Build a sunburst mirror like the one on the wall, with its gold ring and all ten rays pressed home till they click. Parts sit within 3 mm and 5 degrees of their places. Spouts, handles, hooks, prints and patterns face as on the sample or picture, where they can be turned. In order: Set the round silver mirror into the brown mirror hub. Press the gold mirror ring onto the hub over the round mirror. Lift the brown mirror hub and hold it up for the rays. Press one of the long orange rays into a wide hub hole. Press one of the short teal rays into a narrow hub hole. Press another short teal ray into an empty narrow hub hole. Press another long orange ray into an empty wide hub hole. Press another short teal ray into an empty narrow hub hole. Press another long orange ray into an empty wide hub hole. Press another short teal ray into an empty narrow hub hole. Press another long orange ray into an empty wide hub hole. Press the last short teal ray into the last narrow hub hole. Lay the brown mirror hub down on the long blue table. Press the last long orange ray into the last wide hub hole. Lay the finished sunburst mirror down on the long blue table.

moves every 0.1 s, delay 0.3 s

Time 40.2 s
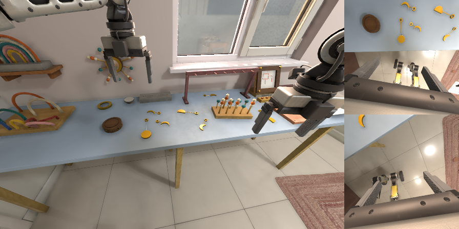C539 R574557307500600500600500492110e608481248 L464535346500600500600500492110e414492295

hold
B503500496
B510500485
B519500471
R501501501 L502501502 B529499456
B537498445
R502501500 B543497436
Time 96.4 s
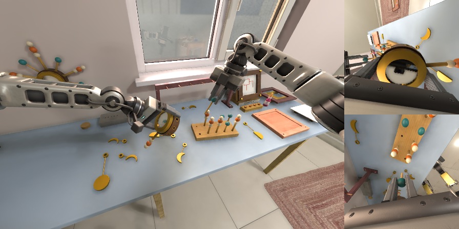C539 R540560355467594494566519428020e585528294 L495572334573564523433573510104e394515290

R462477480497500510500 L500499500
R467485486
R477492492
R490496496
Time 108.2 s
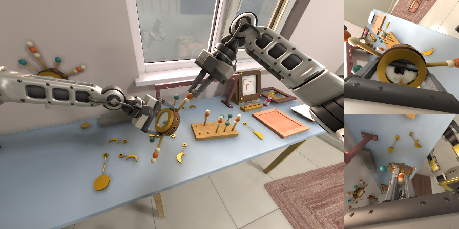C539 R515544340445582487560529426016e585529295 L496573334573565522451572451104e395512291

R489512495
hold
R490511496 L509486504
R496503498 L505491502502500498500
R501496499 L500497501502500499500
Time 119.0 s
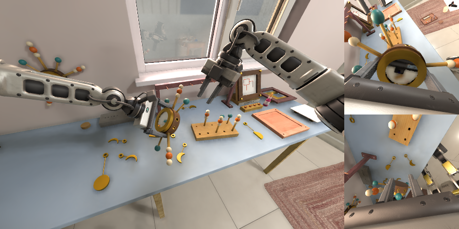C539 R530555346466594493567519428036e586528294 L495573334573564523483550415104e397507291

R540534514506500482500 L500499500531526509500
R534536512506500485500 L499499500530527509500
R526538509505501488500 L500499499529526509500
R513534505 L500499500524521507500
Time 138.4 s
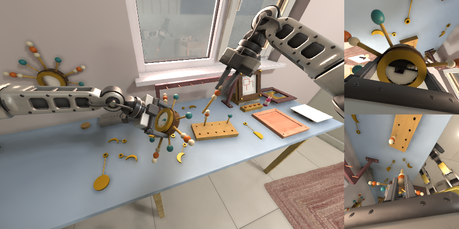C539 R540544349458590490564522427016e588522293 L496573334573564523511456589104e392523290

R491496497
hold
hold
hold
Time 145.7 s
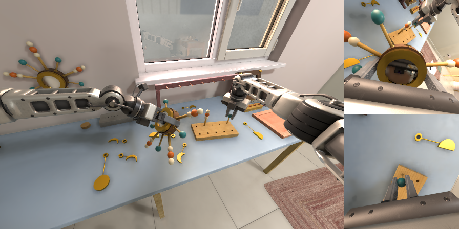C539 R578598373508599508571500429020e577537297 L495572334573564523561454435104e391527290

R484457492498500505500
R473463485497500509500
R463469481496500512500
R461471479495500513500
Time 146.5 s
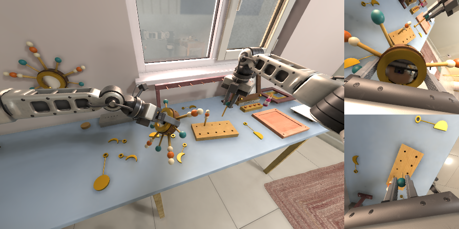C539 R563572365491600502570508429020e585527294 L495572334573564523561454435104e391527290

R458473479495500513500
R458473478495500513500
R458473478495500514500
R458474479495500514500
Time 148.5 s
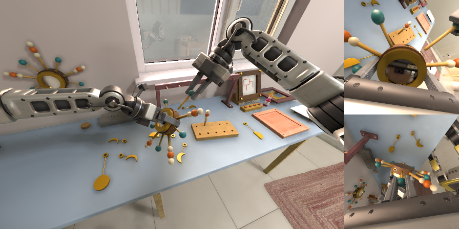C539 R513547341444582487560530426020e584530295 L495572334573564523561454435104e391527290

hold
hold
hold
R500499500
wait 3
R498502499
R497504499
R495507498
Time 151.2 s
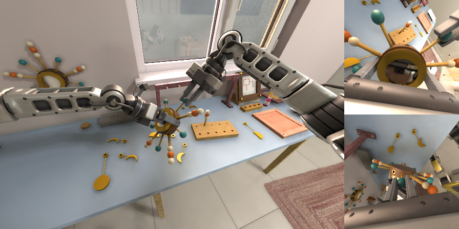C539 R508553340444582488560530426020e583533295 L496573335572566522562454436104e392527290

R496503497 L505491501502501497500
R501496499 L501497499502501498500e498498498
R502496500 L499500499
hold
hold
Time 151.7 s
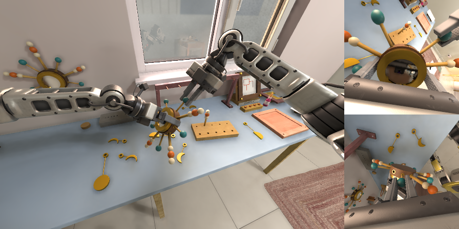C539 R508552339444582487560530426020e583533295 L496572334573565523561454435104e392527290

R502498500500500500540
hold
L498501499500500500500
hold
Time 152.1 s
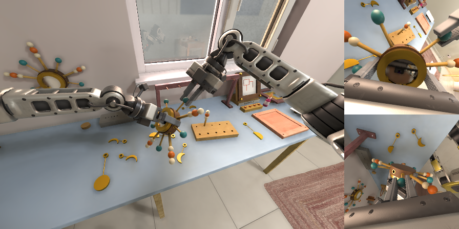C539 R508552339444582487560530426020e583533295 L496572335573564523561454435104e392526290

R504494501
R511486504
R520480507 L491500499499499502500
R528478509 L476504498497496505500
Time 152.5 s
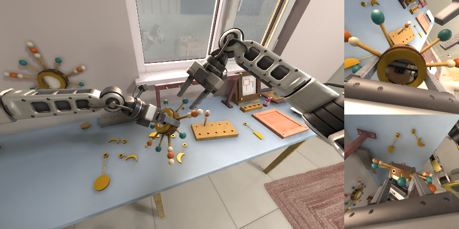C539 R509552339444582487560530426060e584533295 L495573334573564523561454435104e391527290

R534482510 L461509497495494507500
R538491511 L451512495493493509500
R535498511 L447513495492492511500
R528500509 L446512495492491511500
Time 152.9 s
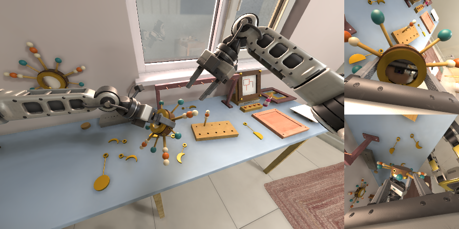C539 R519543343444582487560530426060e585529294 L489574334569568524565455439104e389526287

R517500506 L445512495492491511500e484496474
R507500502 L444513495492491511500e486498476
L445512496492491511500e489499478
L444512495492492511500
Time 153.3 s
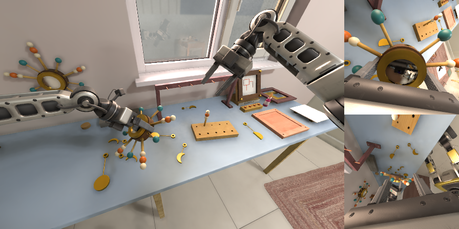C539 R532542347444582487560530426060e588526293 L466580332555580523579460453104e381526276

L445512495492492511500
L444513494492491511500
L444512494492491512500
L445512494492491512500
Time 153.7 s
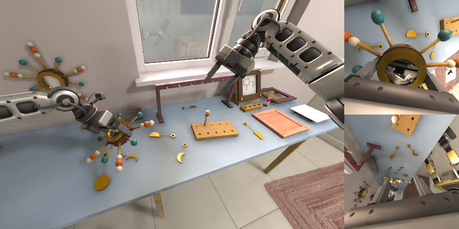C539 R533542347444582487560530426060e589526293 L442586330538590519589469467104e375525266

L445511495492492511500
L444512494492492511500
L445512494492491511500
L446512494492491511500
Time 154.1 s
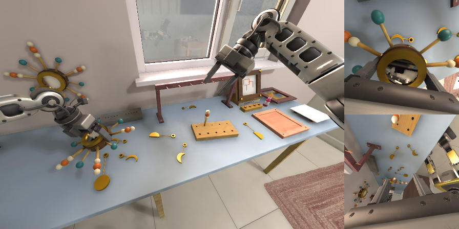C539 R533542347444582487560530426060e589526293 L419592327521597512597481483104e372527259

L455520495493493510500
L470534496496495507500
L485538498498498504500e503502511
L494531499
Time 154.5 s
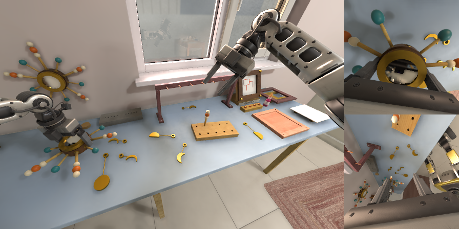C539 R533542347444582487560530426060e589526293 L395598325505600501600495497104e372528256

L500520500500500500500
L501514500
L501507500
L500502500
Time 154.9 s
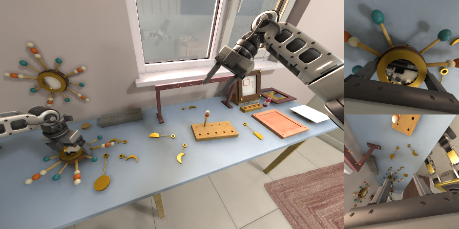C539 R533543347444582487560530426060e589526293 L389613324500600498600500500104e373529260

hold
hold
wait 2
R500500501
hold
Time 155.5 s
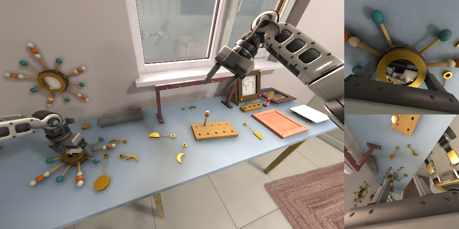C539 R533543347444582487560530426060e589526293 L389616324499600499600501500104e373530261

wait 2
R499500500500500500476 L500502499499500500510
hold
L500503499
hold
R502506504501499498500 L500490500
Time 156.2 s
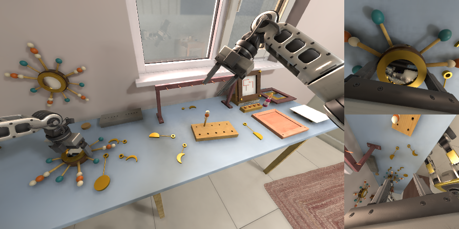C539 R533543348444582487560530426057e588526293 L389616324499600500600501500107e373530261

R505517510502498493500 L500474500
R507527515503497488500 L504461502
R509533519503496485500 L511454504501501499500
R511536522504495483500 L524461506503503498500
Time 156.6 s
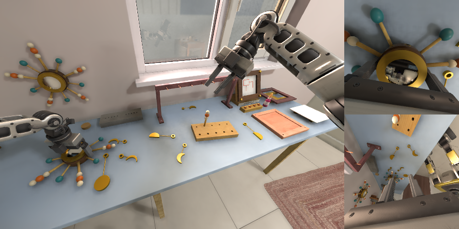C539 R533544348445582487561530426036e588526293 L389615324499600499600501500110e373530261

R511536522504495482500 L541479509506505498500
R510536523504496483500 L552493512508507497500
R510537523504496483500 L556497513508507497500
R509533520504496484500 L556497513509507497500
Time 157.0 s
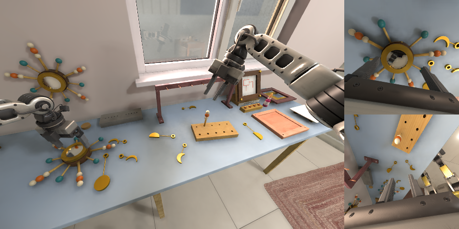C539 R537557356464592489570519431036e580525297 L394598325501600501600499498110e372528258

R508525516504497487500 L557497513509507496500
R505516511503498492500 L557497512508507496500
R502507505 L557497513508507497500
R501502501500500499500 L556497513509507497500
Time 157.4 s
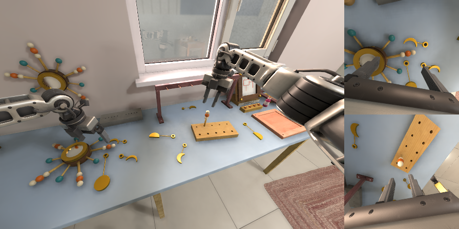C539 R541572365488599492577504437036e567526300 L418595331505599513599497487110e375528265

R500500500 L556496512509506496500
L556496512509506496500
L556496513509507497500
L556497513509507497500
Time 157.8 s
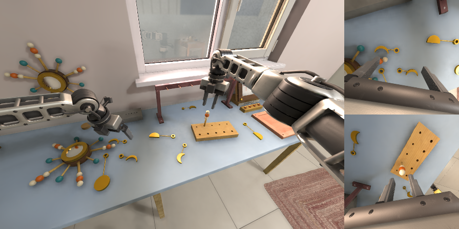C539 R543577368496600494579500438036e562527301 L442594336511596524597495477110e381529277

L557496512509507496500
L557496512509507496500
L556496512508507497500
L556496512508507497500
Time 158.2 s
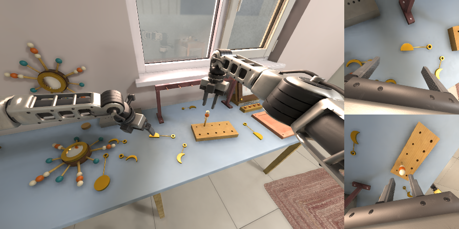C539 R542576368496600494579500438036e561527301 L466592342519592535594494466110e392531290

L556496512509507497500
L556496512509507496500e544479521
L557495512509507496500
L555495513509506497500
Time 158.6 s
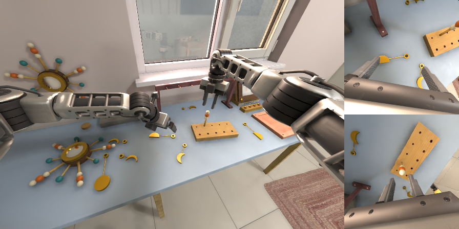C539 R542576368496600494579500438036e561527301 L491591347527586544590494456110e408533301

L555500511508507497500
L552508512508506497500
L545522513507505498500
L532532512505504498500
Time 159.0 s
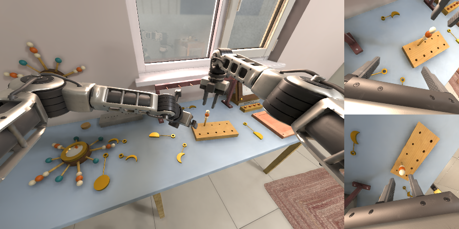C539 R542576368496600494579500438036e561526301 L515588352536578551585496447110e427529309

L518533509
L506525506
L501512503
L499503501
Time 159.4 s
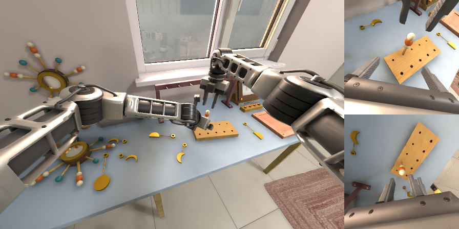C539 R542576368496600494579500438036e561526301 L535596357543572555580499440110e444537310

hold
hold
hold
hold
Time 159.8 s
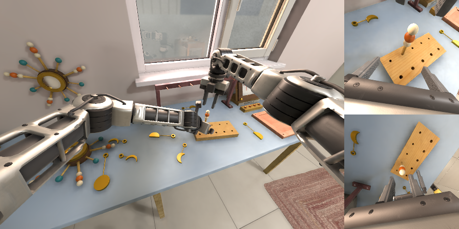C539 R542576368496600494579500438036e561526301 L537603359543571556580499440110e447541309

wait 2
R502511500 L504503507500500500460
R503522499 L509506513500500500460
R503525500 L513508515500500500460
R501521500 L513508515500500500460
R500519500 L511507514500500500460
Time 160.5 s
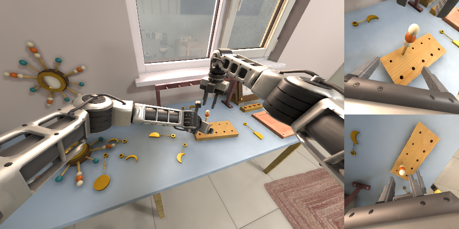C539 R543577368496600494579500438036e562527301 L537603360543571556580499440104e448541309

R500520500 L510506513500500500483
R500519500 L506503508
R500517500
R500510500
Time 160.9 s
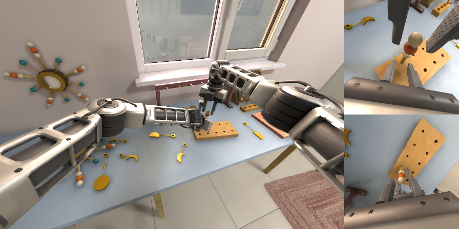C539 R543587368496600494579500438036e563532301 L542606367543571556580499440030e457544308

hold
R500500500
hold
R500500500500500500464
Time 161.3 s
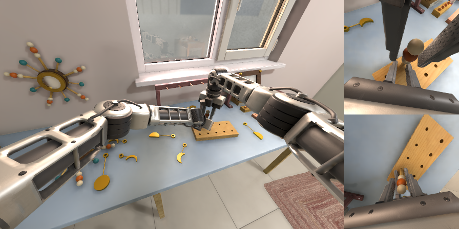C539 R543594368496600494579500438036e561535301 L544607369543571556580499440022e460544307

hold
hold
hold
L500501500
L500503500
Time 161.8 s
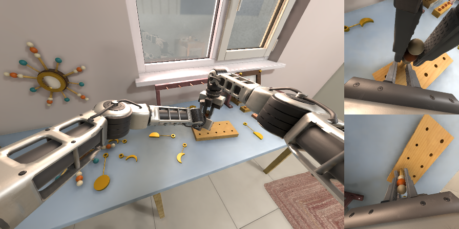C539 R543594368496600494579500438020e561535301 L544607369543571556580499440022e460544307

L500506500
L500507500
L500508500
R500500500 L500511500
L500513500
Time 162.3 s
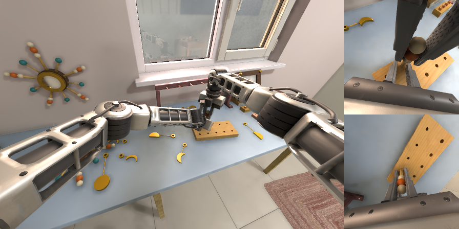C539 R543594368496600495579500438020e562535301 L544608369543571556580499440022e460545307

L500514500
hold
hold
R500497500 L500515500
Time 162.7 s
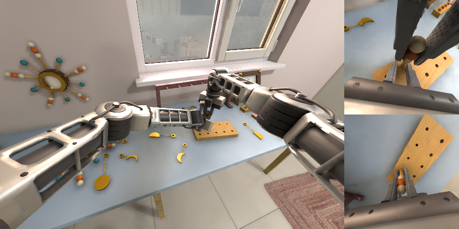C539 R544594368496600495579500438020e562536301 L544608369544570557580499440022e460545307

R500494500 L498517498
R500491500 L497518497
R500489500 L497520496
R500488501 L497520496
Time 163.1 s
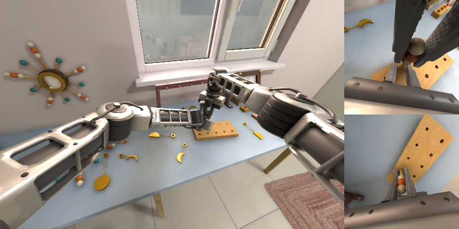C539 R543594368496600495579500438020e562535301 L545608370544569557579499439022e461546307

hold
hold
R500487501
R500486501
R500484502
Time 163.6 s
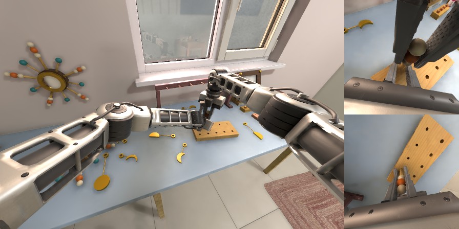C539 R544594368496600494579500438020e562535301 L545608370545568558579499439022e461546306

R500483502
hold
hold
hold
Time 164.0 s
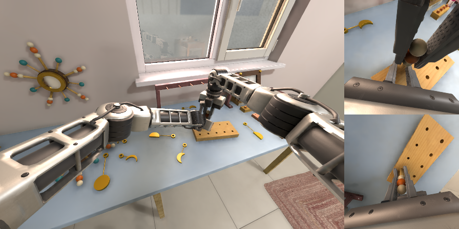C539 R544594367496600494579500438020e562535301 L545608370545568558579499439022e460546306

hold
hold
hold
hold
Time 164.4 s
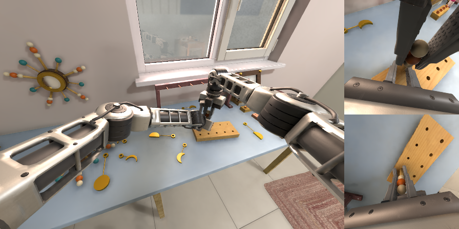C539 R544594367496600493579499438020e562535300 L545608370545568558579499439022e460546306

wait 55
R500484503
hold
hold
hold
hold
hold
